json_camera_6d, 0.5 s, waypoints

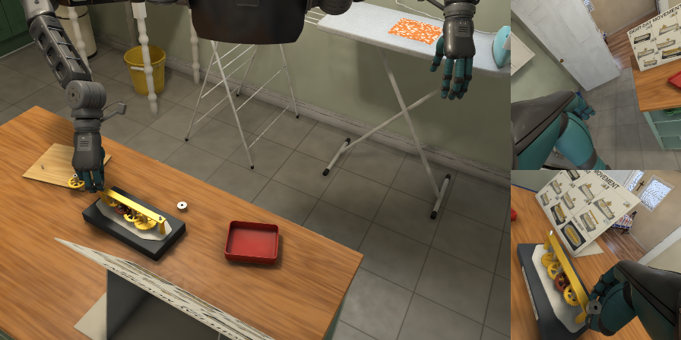R -401 32 1124, -3 73 68, 4 68 -73, 18, tips 15 30 124, 23 64 125, 6 64 125, -10 43 56. L 434 -211 1026, -3 73 68, 3 -68 73, 96, tips 15 12 123, 21 -106 124, 4 -106 125, -13 -107 122. Base. Camera 906, 3 -73 -68
{"right": {"position": [-0.401, 0.032, 1.124], "rotation": [0.999, -0.003, 0.050, 0.039, 0.680, -0.732], "gripper": 0.018, "thumb": [0.015, 0.030, 0.124], "index": [0.023, 0.064, 0.125], "middle": [0.006, 0.064, 0.125], "ring": [-0.010, 0.043, 0.056]}, "left": {"position": [0.434, -0.211, 1.026], "rotation": [-0.999, -0.047, 0.001, 0.033, -0.679, 0.733], "gripper": 0.096, "thumb": [0.015, 0.012, 0.123], "index": [0.021, -0.106, 0.124], "middle": [0.004, -0.106, 0.125], "ring": [-0.013, -0.107, 0.122]}, "base": [0.000, 0.000, 0.000]}

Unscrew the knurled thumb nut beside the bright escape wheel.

{"right": {"position": [-0.402, 0.032, 1.124], "rotation": [0.998, -0.018, 0.066, 0.061, 0.681, -0.730], "gripper": 0.032, "thumb": [0.015, 0.024, 0.124], "index": [0.024, 0.070, 0.125], "middle": [0.006, 0.070, 0.126], "ring": [-0.010, 0.042, 0.061]}, "left": {"position": [0.434, -0.211, 1.026], "rotation": [-0.999, -0.046, 0.002, 0.033, -0.679, 0.733], "gripper": 0.096, "thumb": [0.015, 0.012, 0.123], "index": [0.021, -0.106, 0.124], "middle": [0.004, -0.106, 0.125], "ring": [-0.013, -0.107, 0.122]}, "base": [0.000, 0.000, 0.000]}
